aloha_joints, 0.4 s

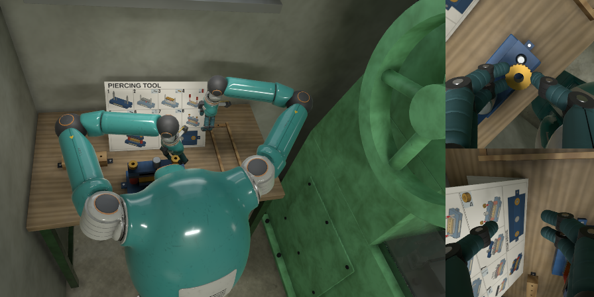R joints 96 77 -74 122 94 -83 -107, 419 -222 204, 20 1 -98, -97 11 -20, 54, tips 0 -36 146, 12 34 147, -12 35 147. L joints 93 30 -62 126 84 -90 145, 279 -58 180, 12 -22 -97, -86 -52 1, 25, tips 0 21 145, 12 -20 147, -12 -20 146. Torso joints 485. Base. Camera -430 243 1216, 52 -37 -77, -38 -91 18
[1.625, 0.529, -1.089, 2.203, 1.461, -1.563, 2.539, 0.19, 0.000, 0.021, 0.145, 0.012, -0.020, 0.147, -0.012, -0.020, 0.146, 1.667, 1.345, -1.285, 2.125, 1.643, -1.443, -1.876, 0.43, 0.000, -0.036, 0.146, 0.012, 0.034, 0.147, -0.012, 0.035, 0.147, 0.485, 0.000, 0.000, 0.000]

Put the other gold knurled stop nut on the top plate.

[1.605, 0.524, -1.109, 2.208, 1.432, -1.549, 2.520, 0.08, 0.000, 0.005, 0.139, 0.012, -0.006, 0.142, -0.012, -0.008, 0.142, 1.667, 1.345, -1.285, 2.125, 1.643, -1.442, -1.876, 0.43, 0.000, -0.036, 0.146, 0.012, 0.034, 0.147, -0.012, 0.035, 0.147, 0.485, 0.000, 0.000, 0.000]
